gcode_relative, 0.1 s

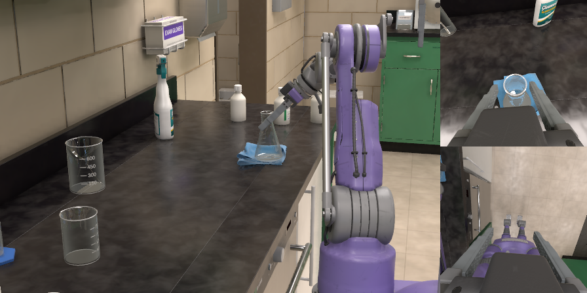R 348 40 369, 0 0 -100, 0 -100 0, 80. L 506 490 110, 0 70 -71, 100 0 0, 62. Camera -1242 85 578, 91 28 -29, 29 -96 -2

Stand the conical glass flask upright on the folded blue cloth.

T2 G91 G1 X0.4 Y-13.6 Z6.7
